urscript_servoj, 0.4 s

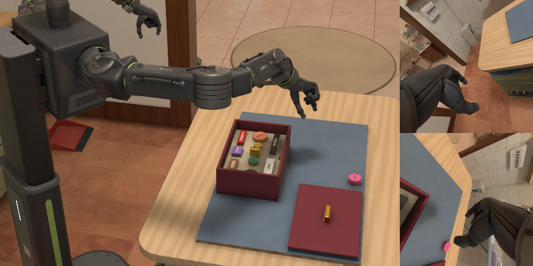R joints 112 69 -122 95 58 -52 17, 579 -458 184, 6 -50 -86, 97 22 -6, 32, tips 12 8 104, 12 70 105, 6 37 62, -8 34 56, -18 32 50. L joints 97 67 -90 131 66 -70 56, 463 198 230, 0 0 -100, -98 22 0, 32, tips 13 -8 104, 12 -70 106, 5 -37 62, -9 -34 55, -18 -33 50. Torso joints 761. Base. Camera -653 -1592 1180, 50 68 -54, 80 -60 -2
servoj([1.9529, 1.1988, -2.1266, 1.6531, 1.0150, -0.9082, 0.2886]) # right
rq_move(153) # right
set_thumb([0.012, 0.008, 0.104]) # right
set_index([0.012, 0.070, 0.105]) # right
set_middle([0.006, 0.037, 0.062]) # right
set_ring([-0.008, 0.034, 0.056]) # right
set_little([-0.018, 0.032, 0.050]) # right
servoj([1.6986, 1.1685, -1.5776, 2.2855, 1.1546, -1.2280, 0.9790]) # left
rq_move(152) # left
set_thumb([0.013, -0.008, 0.104]) # left
set_index([0.012, -0.070, 0.106]) # left
set_middle([0.005, -0.037, 0.062]) # left
set_ring([-0.009, -0.034, 0.055]) # left
set_little([-0.018, -0.033, 0.050]) # left
set_torso([0.761])
set_base([0.000, 0.000, 0.0000])

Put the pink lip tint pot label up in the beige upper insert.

servoj([1.7533, 1.1574, -2.1226, 1.1912, 1.2307, -0.5514, -0.1344]) # right
rq_move(152) # right
set_index([0.012, 0.069, 0.105]) # right
set_little([-0.017, 0.032, 0.050]) # right
rq_move(153) # left
set_thumb([0.012, -0.008, 0.104]) # left
set_ring([-0.009, -0.034, 0.054]) # left
set_little([-0.017, -0.033, 0.050]) # left
